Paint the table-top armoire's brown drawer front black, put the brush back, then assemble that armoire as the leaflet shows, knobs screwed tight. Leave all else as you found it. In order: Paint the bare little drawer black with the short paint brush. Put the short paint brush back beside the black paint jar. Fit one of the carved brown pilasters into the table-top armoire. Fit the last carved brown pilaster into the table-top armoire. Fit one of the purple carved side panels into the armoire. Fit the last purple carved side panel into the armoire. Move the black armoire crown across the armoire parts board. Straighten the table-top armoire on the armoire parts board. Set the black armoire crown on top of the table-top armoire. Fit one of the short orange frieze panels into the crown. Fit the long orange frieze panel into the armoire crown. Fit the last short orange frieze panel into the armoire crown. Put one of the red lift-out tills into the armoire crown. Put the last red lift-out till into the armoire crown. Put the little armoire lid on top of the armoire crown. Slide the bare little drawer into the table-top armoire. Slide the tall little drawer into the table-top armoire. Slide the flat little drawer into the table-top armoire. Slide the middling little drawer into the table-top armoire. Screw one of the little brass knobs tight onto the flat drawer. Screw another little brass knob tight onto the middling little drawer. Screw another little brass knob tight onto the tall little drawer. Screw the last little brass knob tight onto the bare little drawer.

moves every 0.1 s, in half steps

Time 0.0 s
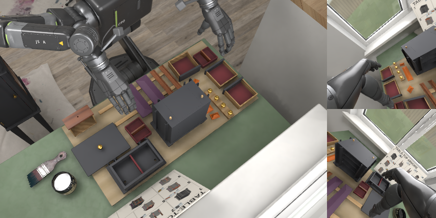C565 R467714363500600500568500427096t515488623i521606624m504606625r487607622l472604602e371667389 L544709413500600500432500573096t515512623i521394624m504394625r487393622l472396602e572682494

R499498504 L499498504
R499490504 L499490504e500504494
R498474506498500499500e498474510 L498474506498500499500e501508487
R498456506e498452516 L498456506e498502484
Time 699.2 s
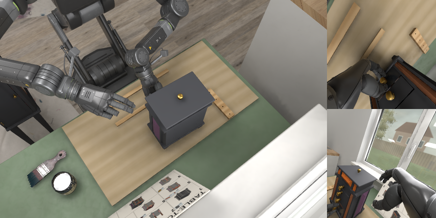C565 R470703347561579502571447454060t515509625i524584625m507584626r490540566l478539559e351688382 L505762376543518412498402479019t515471624i524437625m506437625r490458557l478458551e514737479

L502502504439502590500r500503503l501502504
L502504504439502590500r500501505l500501503
L501506506438502591500r500499504l500500503
L499504504443500585500m500499500r500500503l500500503
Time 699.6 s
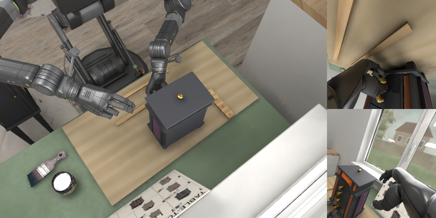C565 R470703347561579502571447454060t515509625i524584625m507584626r490540566l478539559e351688382 L505762376535505407559421518019t515471624i524436625m506437625r490460562l478460555e518748498

L502502504462500557500r500500502e490526543
L503500502484500521500r500500502l500500502
Lr500500502
Lr500500502
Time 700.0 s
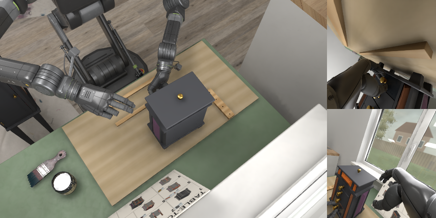C565 R470703347561579502571447453060t515509625i524584625m507584626r490540566l478539559e351688382 L505762376536498407576443530019t515471624i524436625m506436625r490460564l478460558e516752504

Lr500500502
Ll501501501
Lt500497500i499503500m500502500
Lt500495500i499505500m500505500
Lt500495500i500505500
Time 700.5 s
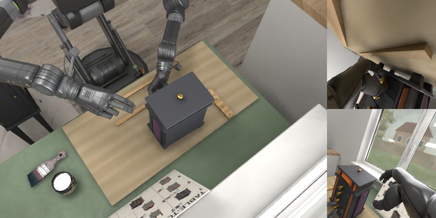C565 R470703347561579502571447454060t515509625i524584625m507584626r490540566l478539559e351688382 L505762376535498406576442530014t515468625i524439626m506439625r490460566l479461559e516752504

Lt500500499i500506500m500505500
Lt500496499i500502499m500501499
Lt501489497i499505498m500504498r500499498l500500499
Lt502482495i498506497m499506497r500500497l500500497
Lt502482494i498508497m499507497l501500497
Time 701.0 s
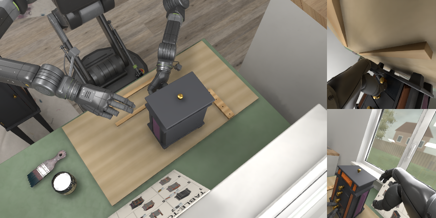C565 R470703347561579502571447454060t515509625i524584625m507584626r490540566l478539559e351688382 L505762376535498406576442530011t515467624i524441625m506440625r490460564l479461558e516752504

L498498503504500495500t502482494i498509497m499508497r500500497
L496498502522502464500r500500497l501499498
L497496500546502430500t502484495l500500498
L500494500557500412500r500500497l500500498
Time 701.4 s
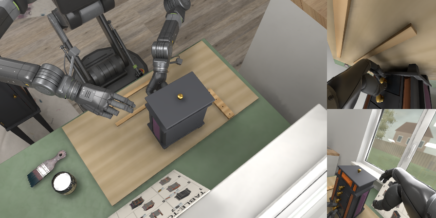C565 R470703348561579502571447454060t515509625i524584625m507584626r490540566l478539559e351688382 L504762376535506406552416514011t515467624i523441625m505441625r490460561l479460555e517749499

L502494501560498408500t501483494r500500497l500500498
L500494500560498408500
L500496500563498407500r500499497l500499498e467444397
L499496502562498409500
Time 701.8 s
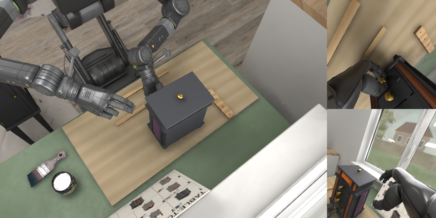C565 R470703347561579502571447453060t515509625i524584625m507584626r490540566l478539559e351688382 L505762376544518412489404474011t515467624i523441625m505441625r491460558l479460553e515737479

L497498500561498410500
L497498500560498408500r499499499l500499499
L497500500560500408500
L499500502562500409500
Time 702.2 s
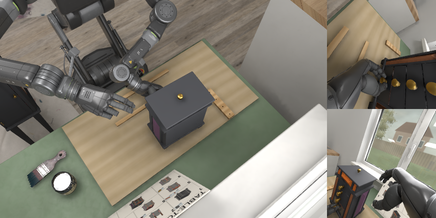C565 R470703347561579502571447454060t515509625i524584625m507584626r490540566l478539559e351688382 L504762376557520420437449442011t515467624i523441625m505441625r490459557l478459551e501728463

L499500502557498415500m500506497r500498499e410502459
L499498502536498447500
L500498503514500478500
hold
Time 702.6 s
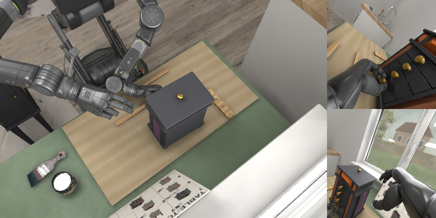C565 R470703347561579502571447454060t515509625i524584625m507584626r490540566l478539559e351688382 L505762376564516425426486434011t515467624i523441625m505441625r490457556l478459551e490728458

hold
hold
Lt500491498i499504499m500503499
L500498503494500508500t500501500i500501500m500501500
L502498504475500539500i500499500m500499500
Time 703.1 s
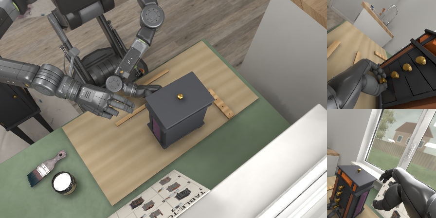C565 R470703347561579502571447454060t515509625i524584625m507584626r490540566l478539559e351688382 L504762376563517424427480435013t515468625i524440626m505440625r490457556l478459551e490728458

L502498504454500570500t500501500i500498500m500498500
L505496504443500585500t500501500i500498500m500497500e579508545
L505496506441500591500t500502500i500498500m500498500
L505496506440500592500
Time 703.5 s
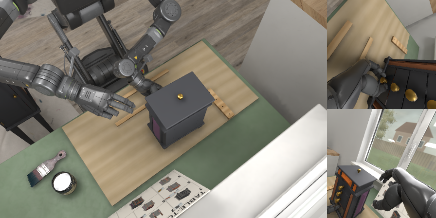C565 R470703347561579502571447454060t515509625i524584625m507584626r490540566l478539559e351688382 L505762376551521417460420455017t515470625i524438626m505438625r490457556l478459551e505730467

L504498505440500592500
L502498504438500591500t500500499i500498500r500501501l500501501
L502500504439500590500t500499500i500499500m500499500r500501502l500501504
L502502504439502590500m501499500r500502506l500501503
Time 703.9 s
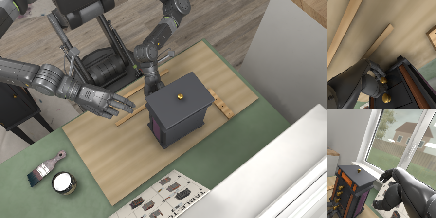C565 R470703347561579502571447454060t515509625i524584625m507584626r490540566l478539559e351688382 L505762376540514409522403495019t515470624i524436626m505437625r490458557l478460553e516740484

L502504504440502592500r500501504l501501506
L502504504439502590500r500501507
L500502503443500585500r500501505l501501504
L502502504462500554500r500501503
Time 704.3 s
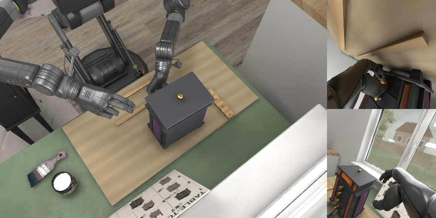C565 R470703347561579502571447454060t515509625i524584625m507584626r490540566l478539559e351688382 L505762376536500407574439528019t515470625i524436626m506437625r490460565l479461559e517750502

L502500504484500521500r500500501
Lr500500501
L499500502
hold
hold
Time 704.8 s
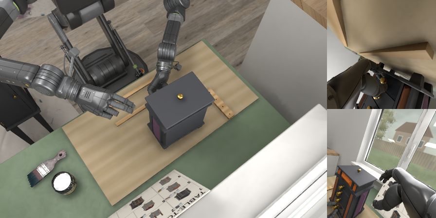C565 R470703347561579502571447453060t515509625i524584625m507584626r490540566l478539559e351688382 L505762376535498406576443530018t515470625i524436626m506437625r490460566l479461559e517751504

Lt500497500i500504500m500503500
Lt500494500i500506500m500505500
Li500506500
Lt501500500i500505500m500505500
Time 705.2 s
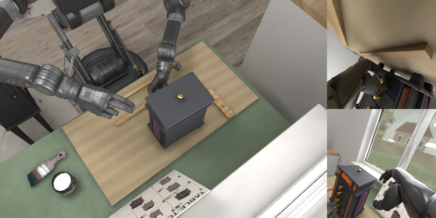C565 R470703347561579502571447454060t515509625i524584625m507584626r490540566l478539559e351688382 L505762376535498406576442530013t515468625i524440626m507440626r490460566l479461559e517751504

Lt501493497i499504498m500503498
Lt502486495i498507497m499505497r500500497l500500498
L500498503502500494500t502479493i498508496m499506496
L499496502523500463500t502481494r500500497l501500497
L497496500546502430500r500500497
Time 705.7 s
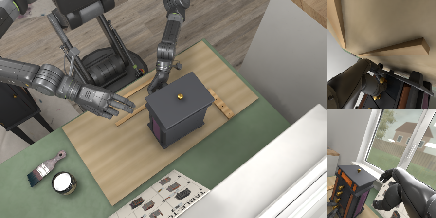C565 R470703347561579502571447454060t515509625i524584625m507584626r490540566l478539559e351688382 L505762376535500406570433526011t515467624i524441625m506441625r490460563l479461557e517750502

L497494500558500414500r500500497l501499498e502456421
L502494501562498409500r500500497l500500498
L500494500560498408500
L500496500560498408500r500500497l500500498
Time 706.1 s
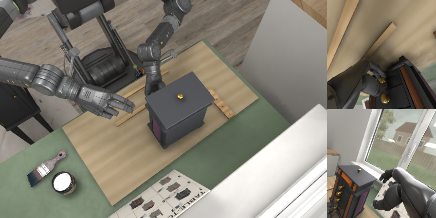C565 R470703347561579502571447453060t515509625i524584625m507584626r490540566l478539559e351688382 L505762376540514409514401490011t515467624i524441625m506441624r491460560l479461554e517740485

L499496502562498409500
L499496502563498407500
L497498500563500407500r499499498l500499498
L497500500561500406500
